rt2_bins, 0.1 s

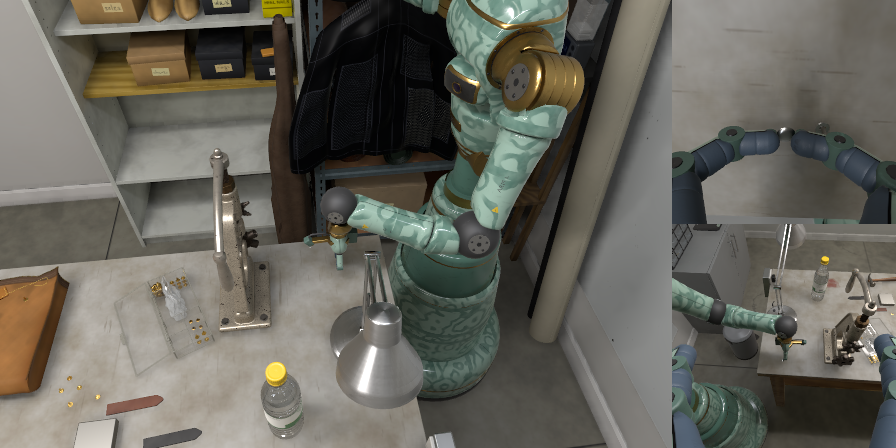R 358 -89 562, 0 87 -50, 100 2 5, 83, tips 0 -50 96, 0 49 97. L 364 172 21, 1 0 -100, -9 -100 0, 4, tips 0 8 84, 0 -7 84. Camera 489 750 832, -13 -64 -76, -98 20 1

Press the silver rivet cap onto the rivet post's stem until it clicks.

0 128 128 128 128 128 128 0 128 128 128 128 128 128 126 123 127 128 128 128 250 128 128 128 128 128 128
